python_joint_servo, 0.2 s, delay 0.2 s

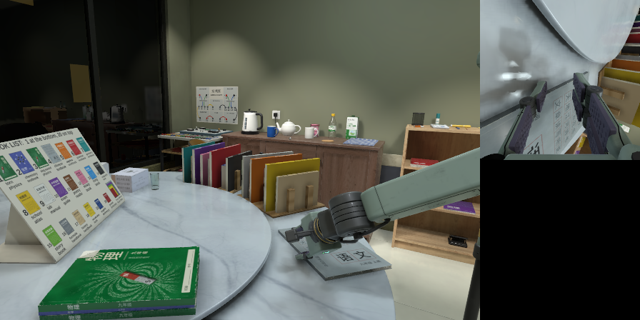R joints -49 112 118 107 11 33 -2, 713 -159 7, 3 -77 -64, 2 -64 77, 38. Torso joints 599. Base. Camera 1038 490 379, -25 -95 -21, -97 25 1
arm.servo_j([-0.863, 1.947, 2.055, 1.873, 0.193, 0.572, -0.040])
arm.gripper.move(0.038)
torso.move(0.599)
base.move(0.000, 0.000, 0.000)

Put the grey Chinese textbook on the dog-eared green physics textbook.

arm.servo_j([-0.928, 1.983, 2.051, 2.003, 0.184, 0.459, -0.064])
